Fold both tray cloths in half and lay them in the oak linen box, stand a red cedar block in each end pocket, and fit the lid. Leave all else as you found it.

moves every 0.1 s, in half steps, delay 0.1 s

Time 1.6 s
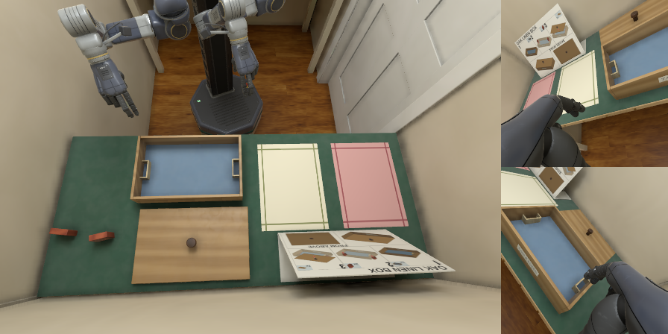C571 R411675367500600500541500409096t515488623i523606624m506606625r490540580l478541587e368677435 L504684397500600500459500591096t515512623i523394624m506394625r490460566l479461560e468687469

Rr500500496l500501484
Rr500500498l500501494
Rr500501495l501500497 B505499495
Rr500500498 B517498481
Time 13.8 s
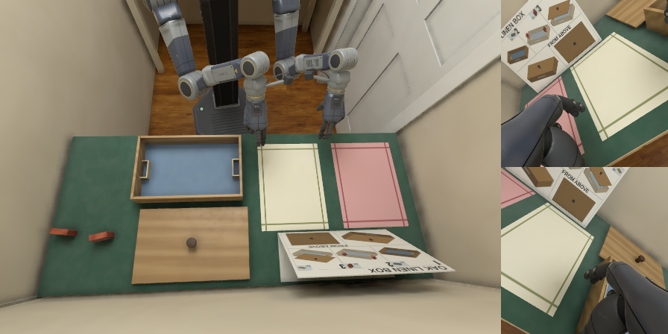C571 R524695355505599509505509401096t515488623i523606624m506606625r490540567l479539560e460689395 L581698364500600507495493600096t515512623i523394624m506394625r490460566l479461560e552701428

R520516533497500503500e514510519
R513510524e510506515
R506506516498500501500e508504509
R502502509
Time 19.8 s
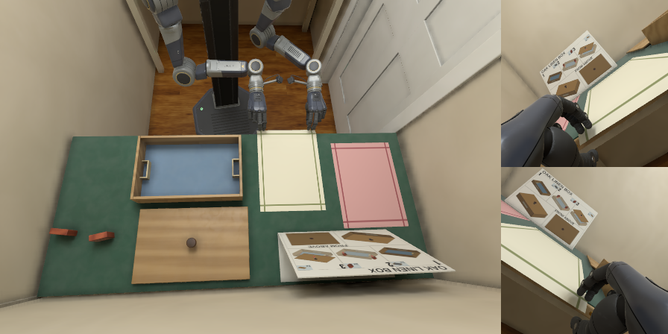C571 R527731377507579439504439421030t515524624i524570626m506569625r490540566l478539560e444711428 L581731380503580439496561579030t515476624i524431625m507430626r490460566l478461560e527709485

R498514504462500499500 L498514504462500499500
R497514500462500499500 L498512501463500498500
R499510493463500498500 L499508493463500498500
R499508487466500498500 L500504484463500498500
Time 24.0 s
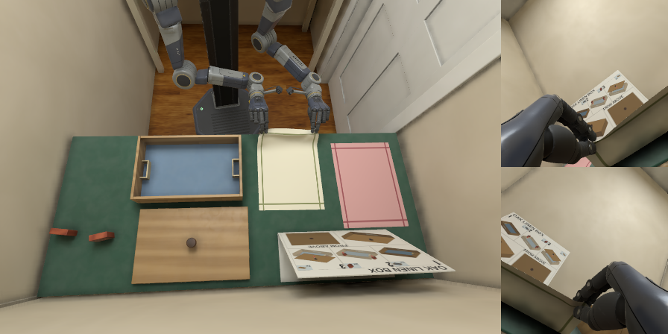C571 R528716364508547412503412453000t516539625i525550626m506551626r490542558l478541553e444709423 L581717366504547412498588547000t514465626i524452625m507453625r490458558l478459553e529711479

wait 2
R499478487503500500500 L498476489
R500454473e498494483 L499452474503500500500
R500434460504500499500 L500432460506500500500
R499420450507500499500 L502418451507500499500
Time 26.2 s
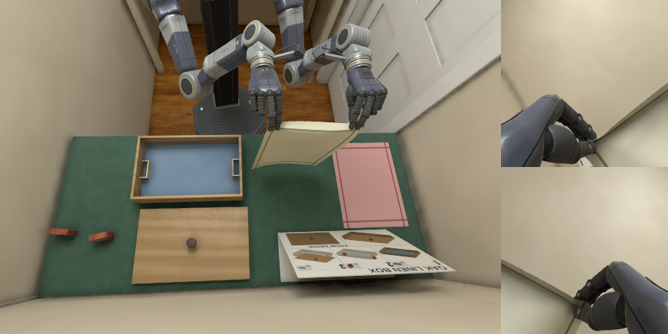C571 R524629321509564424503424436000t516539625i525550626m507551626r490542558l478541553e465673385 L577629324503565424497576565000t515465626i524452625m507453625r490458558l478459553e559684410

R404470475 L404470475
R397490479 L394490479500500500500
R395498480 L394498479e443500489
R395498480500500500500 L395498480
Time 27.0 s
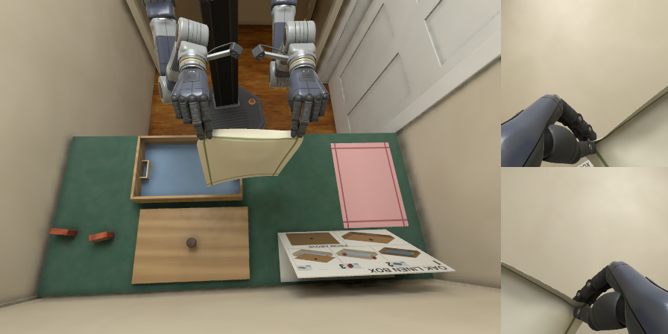C571 R482621310510565425503424435000t516539625i525550626m507551626r490542558l478541553e444677380 L535621312503566425497575566000t515465626i524452625m507453626r490458558l478459553e540677401

R398498480 L398498480
R398498480 L399500482
R398498480 L398498483
R398498480 L399500482
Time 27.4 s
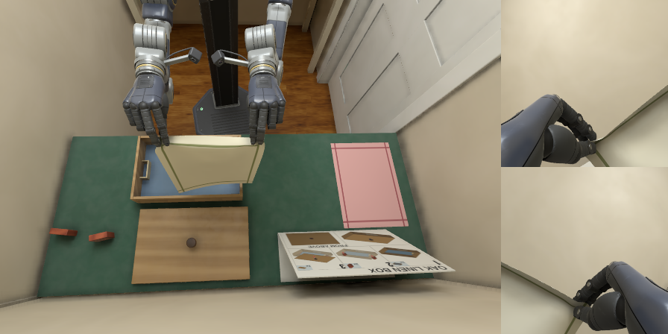C571 R459621305510565425503424435000t516539625i525550626m507551626r490542558l478541553e432680381 L512621307503566425497575566000t515465626i524452625m507453626r490458558l478459553e529674400

R399502482 L399502482
R406512484 L403510484
R431536491 L431536491
R460560503 L460562503
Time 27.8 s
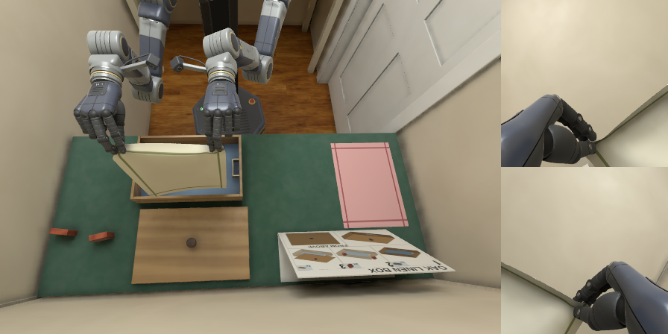C571 R436623300510565425503424435000t516539625i525550626m507551626r490542558l478541553e422680384 L489623303503566425497575566000t515465626i524452625m507453626r490458558l478459553e518668400

R484570524504500502500 L486572523503500500500
R498568547510500502500 L498568547508500501500
R501560568514502501500e497540545 L501562568514500501500
R497556579518502503500 L499556581520500501500
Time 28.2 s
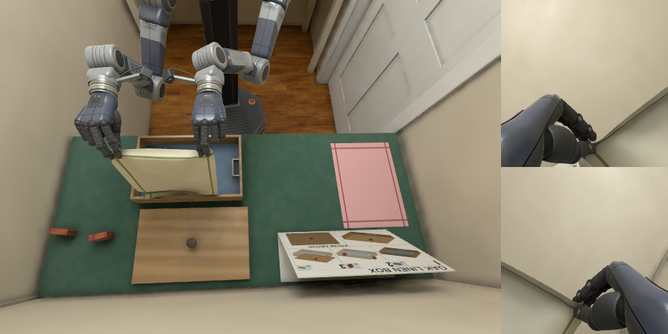C571 R430638304510568427504427432000t516539625i525550626m507551626r490542558l478541553e420691393 L483638307503568427497573568000t515465626i524452625m507453626r490458558l478459553e517678405

R497556582520500501500 L496554583520500501500
R497558579520500501500 L497558579518500500500
R500560577520500501500 L500562577520500499500
R500560577520500501500 L499562578521500500500
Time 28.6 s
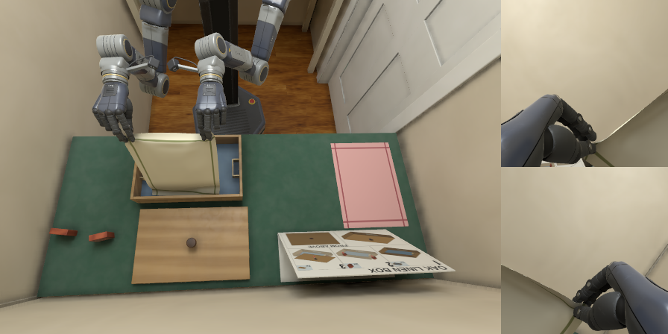C571 R429651322508577437504436423000t516539625i525550626m507551626r490542558l478541553e420699404 L482651325503577436496564577000t515464626i524452625m507453626r490458558l478459553e517688414

R499562578520500501500 L499562578520500501500t501486496
R498564576518500503500 L498562576518500500500
R499566572518500503500 L498566574518500500500
R500568569518500503500 L500570569517500501500
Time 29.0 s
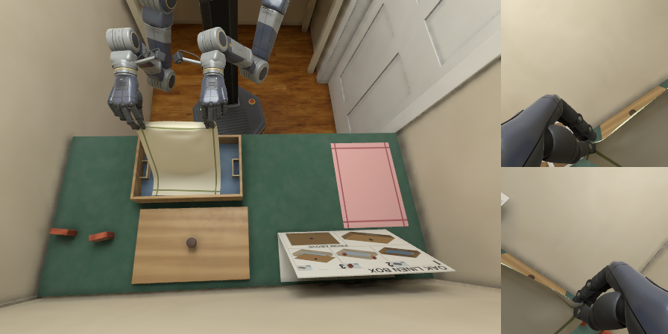C571 R429665339507585448504448415000t516539625i525550626m507551626r490542558l478541553e423707417 L481665342502586448496552585000t515464626i524452625m507452626r490458558l478459553e518696423

R500572564517500501500 L500572564516498500500
R500570558514500501500 L499570559514500501500
R500556545511500501500 L498556547511500501500
R499540533508500501500 L499540533508500501500
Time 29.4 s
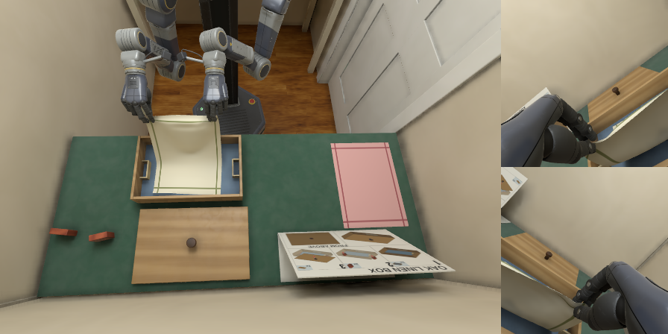C571 R428682354506591459505458409000t516540625i525550626m507551626r490542558l478541553e431712436 L481682356502591459496542591000t515464626i524452625m507452626r490458558l478459553e521704434

R499522517 L502522517
R500506506501500502500
L501500502502500499500
L501498502
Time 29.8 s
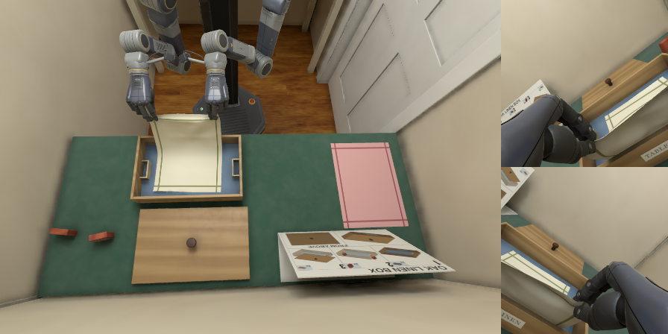C571 R428687358506592462505462408000t516540625i525550626m507551626r490542558l478541553e435713443 L481687361501592462496538592000t515464626i524452625m507452626r490458558l478459553e523706438

hold
R503498503
hold
R504498502
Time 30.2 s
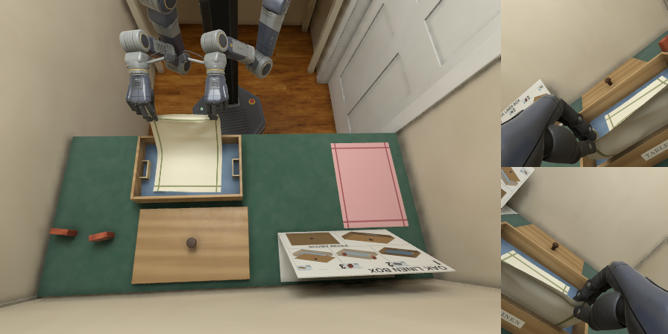C571 R428687358505592462505462408000t516540625i525550626m507551626r490542558l478541553e435713443 L481687361502593463496537593000t515464626i524452625m507452626r490458558l478459553e523706437

R505500503 L504498502
hold
R503498503
hold
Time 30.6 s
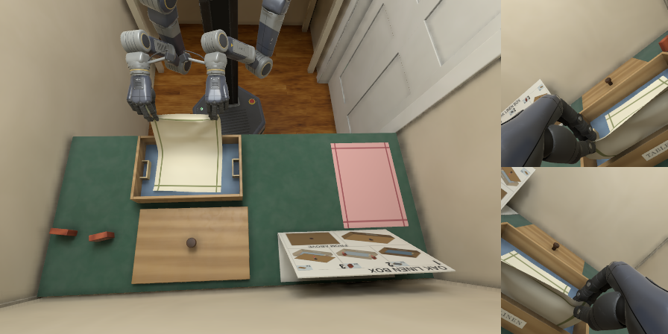C571 R428687358505592462505462408000t516540625i525550626m507551626r490542558l478541553e435713444 L481687361502593463496537593000t515464626i524452625m507452626r490458558l478459553e523706437

L501500502
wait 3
R500504482 L500504482
R500512457 L499512456
R497518436 L496518432
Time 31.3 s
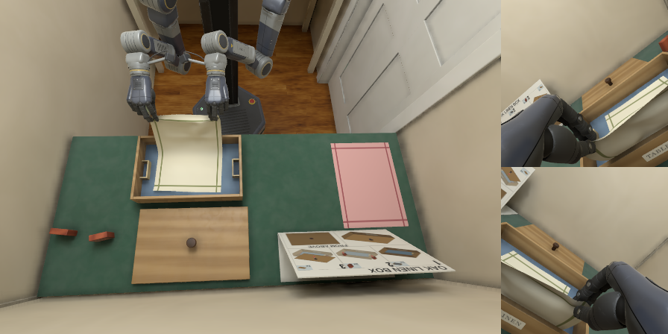C571 R428688357505592462505462408000t516540625i525550626m507551626r490542558l478541553e434713442 L481688359502593462496538593000t515464626i524452625m507452626r490458558l478459553e523705437

R497522423 L497522418
R498524419 L496524413
R498524419 L497524415
R500530421 L499530416
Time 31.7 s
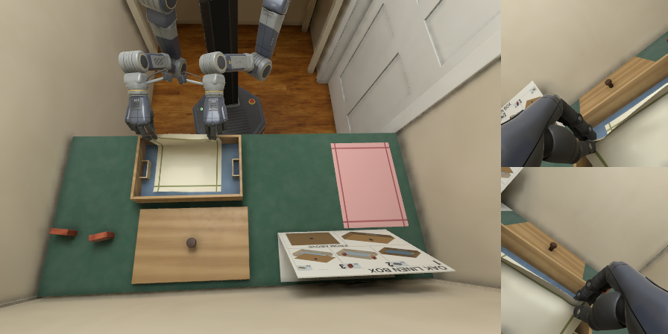C571 R428693340506593463505463407000t516540625i525550626m507551626r490542558l478541553e431712434 L480693341502593463496537593000t515464626i524452625m507452626r490458558l478459553e522702431

R501538422 L501538419
R502546426 L501548425
R503554431497500500500 L503554431496500501500
R504554444 L505554442
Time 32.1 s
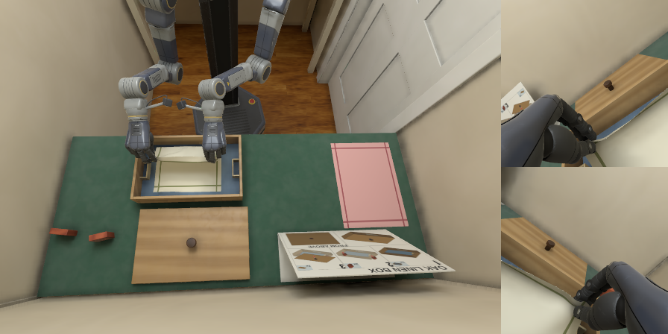C571 R427702322506593463505463407000t516540625i525550626m507551626r490542558l478541553e428710426 L480702323502593463496537593000t515464626i524452625m507452626r490458558l478459553e521697424

R503552455 L503552455
R502552463 L502550463500500500500
R504550468500502500500 L504550468
R503544473 L503544473
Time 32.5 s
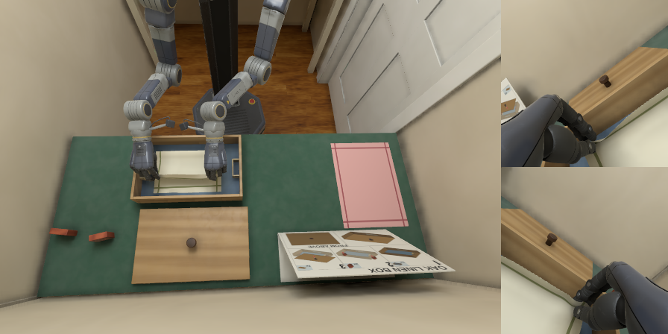C571 R428714311506592462505462408000t516540625i525550626m507551626r490542558l478541553e428710424 L480714311502593463496538593000t515464626i524452625m507452626r490458558l478459553e521695420

R501536480500500500500 L501538480501500502500
R502520490 L502520490
R502504499
hold
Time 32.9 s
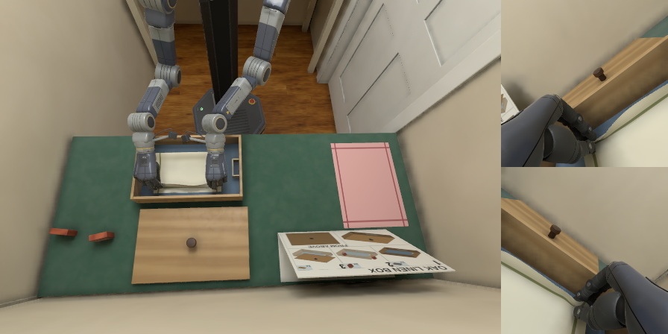C571 R428722305506593463505463407000t516540625i525550626m507551626r490542558l478541553e428709422 L481722306502593464496537593000t515464626i524452625m507452626r490458558l478459553e520692417

hold
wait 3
R500498503
hold
hold
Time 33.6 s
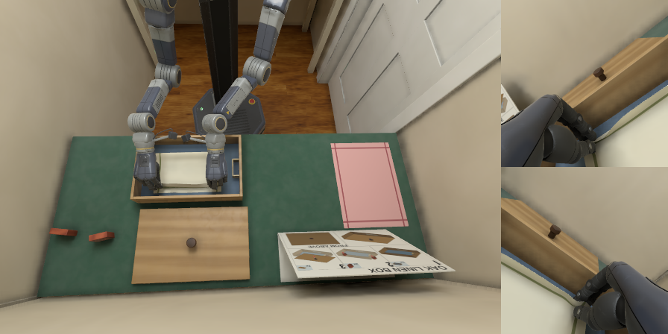C571 R428722306506593463505462407000t516540625i525550626m507551626r490542558l478541553e428709422 L481722306502593463496537593000t515464626i524452625m507452626r490458558l478459553e520692417

R501498502
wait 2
Rt500507498i498498499m500498498r500500501 Lt501490497i500501500m499501499r500500501
Rt499496499i500508501m500508499r500499504l500500502 Lt501500498i501491501m500490500r500500503l500500502
Rt499487500i500514501m500515500l501498504 Lt500510498i500483501m500481499r500501504l501502506
Rt499484500i500516500m500515500l500499503 Lt500514499i500481501m499484500
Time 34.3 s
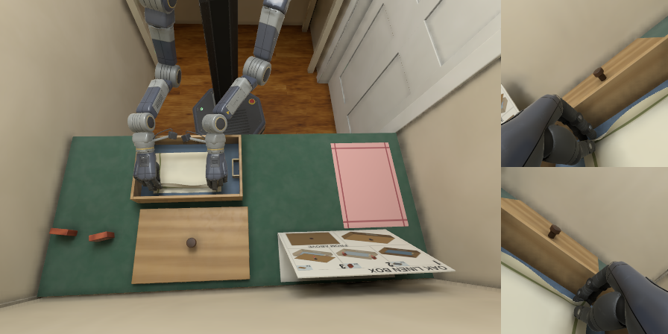C571 R428722305506593463505462407000t515539625i525554626m507555625r490541561l478541554e428709422 L481722306502593463496537593000t515462625i524448626m507447626r490459560l478459554e520692417

Rt500488500i499511499m500511500r500500502 Li500486500m499487500r500500502
Ri499506499r500500502l500500502 Li499494499r500500502
Rr500500502 Lm500497500r500500502l500500501
Rr500500502 Lr500500502
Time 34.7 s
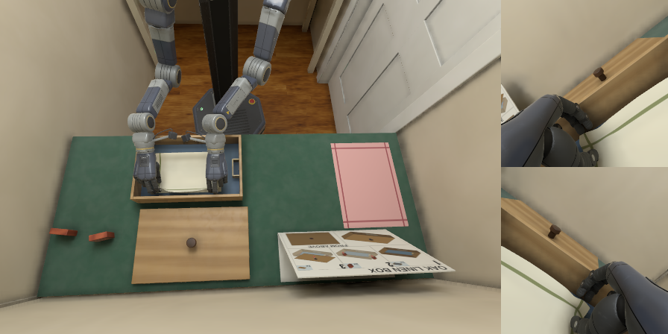C571 R428722305506593463505462407029t515525625i524568625m507569625r490541564l478540558e428709422 L481722306502593463496537593030t515476624i524431625m506431626r490459564l479461559e520692417

Ri500501500r500500502l500500501 Lr500500502
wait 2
R501498502
R502496496498500501500l501499501 L502498496497500500500
R502496490496500501500 L501496489494500500500
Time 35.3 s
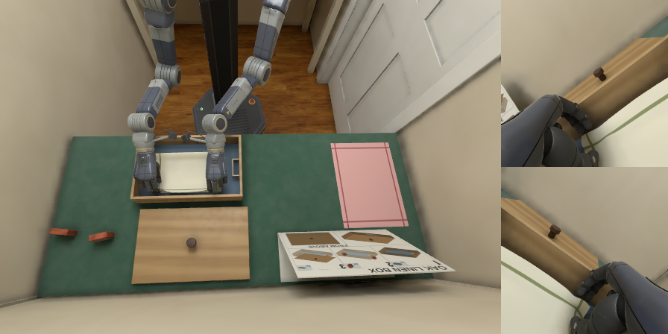C571 R428722305506593463505462407030t515524625i524569625m507569625r490540566l478540559e428709422 L481722306502593463496537593031t515476624i523431625m506430626r490459566l479461560e520692417

R502490487 L502490487
R502482490e488494486 L502482490
R502468496 L502464493501500502500m500497500
R500452500506500500500 L503446497506500500500m500495500
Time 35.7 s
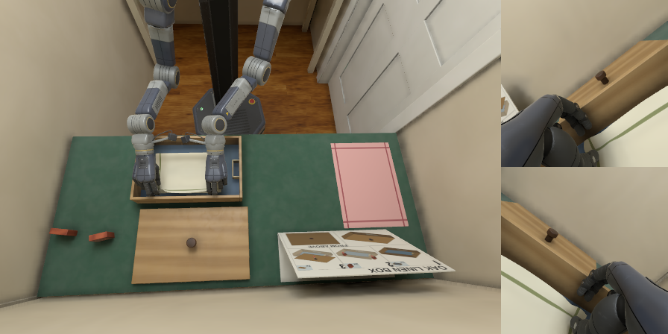C571 R428720303505592461505461408030t515524625i524569625m507569625r490540566l479539560e427708420 L481720304502592461496539592029t515476624i523431625m506434625r490459566l479461560e520691416

R503438503508500501500 L501436502508500501500
R502434506510500499500 L501434504508500501500
R501442504508500501500 L501442504508500501500t500499500m500501500
R500454503507500502500 L501452504508500501500
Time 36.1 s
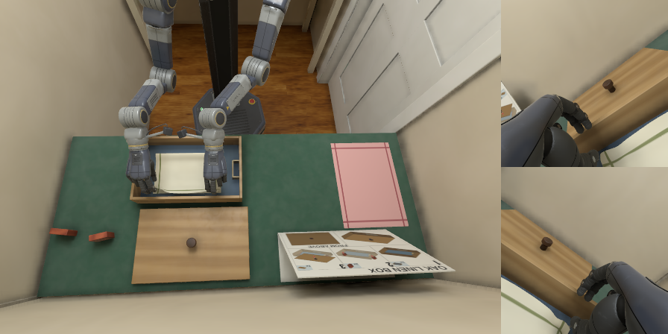C571 R428707303506594467505467406030t515524625i524569625m507569625r490540566l479539560e425705413 L481707304501594467495533594031t515476624i523431625m506429625r490459566l479461560e518687413

R501472504 L501472504
R501488504502500499500
L501496502
hold
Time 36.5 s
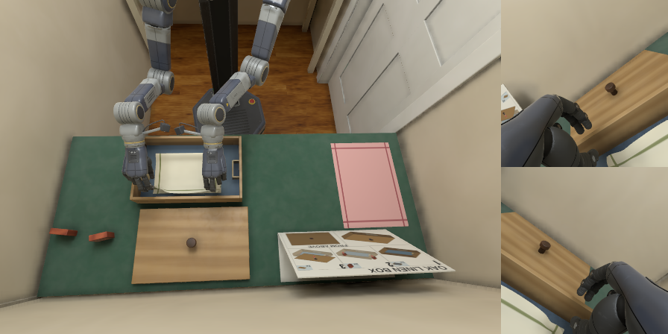C571 R428702303506595470505469405030t515524625i524569625m507569625r490540566l479539560e424703409 L481702304501595470495530595030t515475624i523431625m506431625r490459566l479461560e517684411

R501498502 L503498503
R518498508501500502500 L519500510502502499500
R540498518504502502500 L541500517504502499500
R567498532507504499500 L566498527507502502500
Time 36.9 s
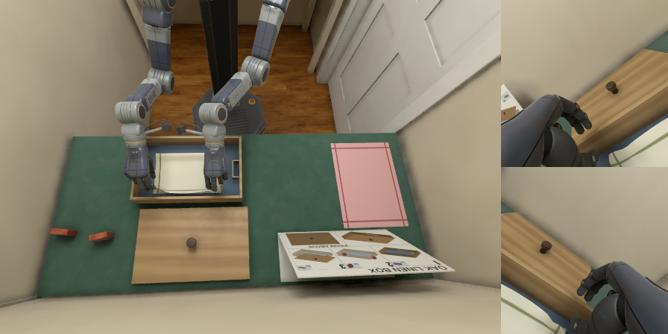C571 R430702304505595470505470405030t515524625i524569625m507569625r490540566l479539560e424703409 L483702305502596471496530595030t515475624i523431625m506431625r490459566l479461560e518685411

R585498540510504499500 L586498534510504502500
R595498545511504501500 L597500538510504499500
R598498545511504501500 L599500538511504498500
R598500545510504499500 L597500538513504499500
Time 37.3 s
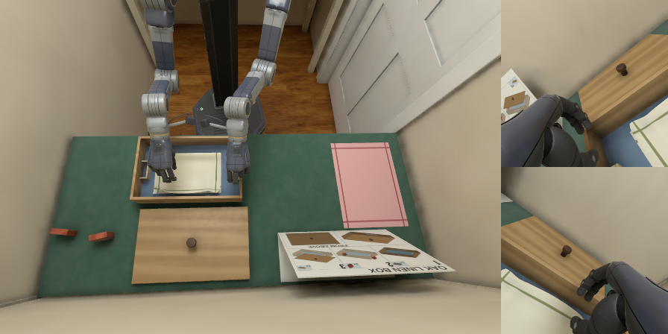C571 R449702313504597477501477403030t515524625i524569625m507569625r490540566l479539560e429705411 L502702313501597477499523597030t515475624i523431625m506431625r490459566l479461560e526692415

R596500543510504499500 L597498538511504501500
R596498543513504499500 L598498539511504501500
R598498545513504499500 L598500539513504499500
R598500545511504501500 L597500538511504498500
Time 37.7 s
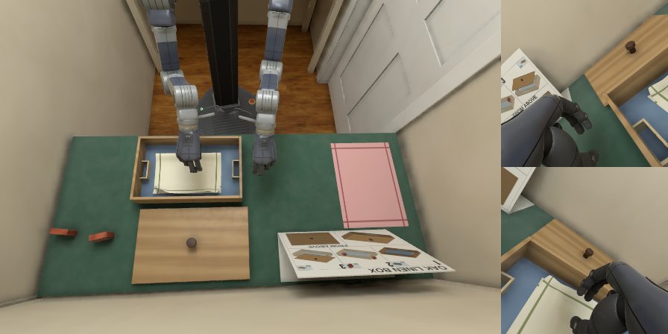C571 R471702323504599486498486401030t515524625i524569625m507569625r490540566l479539560e436704409 L524702321500599486502514599030t515475624i523431625m506431625r490459566l479461560e534697419

R598498545510504499500 L597500538511504498500
R598498545511504498500e536482474 L597498538513504499500
R595500545513502499500 L598500539511504501500
R595500545513502499500 L597500538510504499500
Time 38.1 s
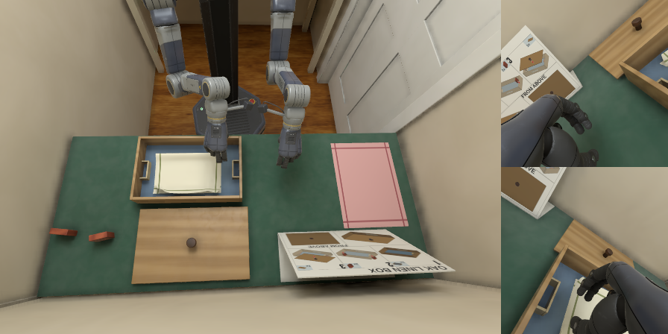C571 R492702333504600494495494400030t515524625i524569625m507569625r490540566l479539560e444701405 L545703330500600495505505600030t515475624i523431625m506431625r490459566l479461560e541698421

R596500543511504498500 L597500538513504499500
R593498543510504499500 L594498538513504499500
R591498543510504499500 L590498536510504499500
R574500536510504499500 L574498531507504499500
